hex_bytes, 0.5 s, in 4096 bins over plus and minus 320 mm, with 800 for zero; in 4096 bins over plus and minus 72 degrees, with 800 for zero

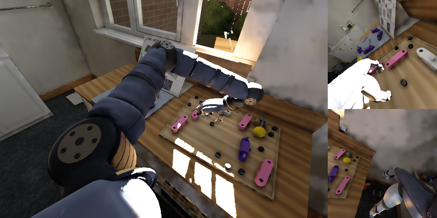R 427 222 90, 0 100 0, 83 0 56, 96, tips 15 -12 123, 21 106 124, 4 106 125, -13 107 122, -28 104 102. L 210 469 439, 0 100 0, 81 0 -59, 62, tips 15 -8 124, 24 -85 125, 6 -85 125, -10 -40 66, -21 -39 60. Head 56 43. Camera 1283, 0 68 73, 100 0 0

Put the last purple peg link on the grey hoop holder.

8008008008008008000008008008008008008008008008008008008008008008007AEB6981180380D76E59D800800800800800800800800800800800800800800800800800
